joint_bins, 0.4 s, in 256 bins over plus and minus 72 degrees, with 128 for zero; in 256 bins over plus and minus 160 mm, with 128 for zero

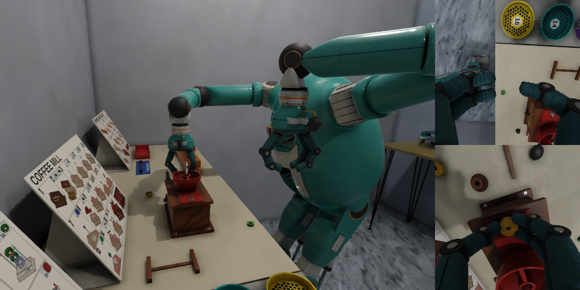R joints 102 39 -75 88 90 -86 -96, 508 -32 126, -2 1 -100, -97 24 3, 14, tips 0 -17 144, 12 14 146, -12 16 146. L joints 93 112 -60 135 -69 86 48, 327 342 253, 0 0 -100, 100 1 0, 28, tips 0 23 129, 12 -22 130, -12 -22 130. Torso joints 428. Base. Camera 632 816 442, -28 -93 -24, -96 28 2

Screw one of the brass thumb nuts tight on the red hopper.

128 128 128 128 128 128 137 0 128 128 128 128 129 129 128 128 128 128 128 128 128 128 128 128 57 128 128 128 128 128 128 128 128 128 128 128 128 128
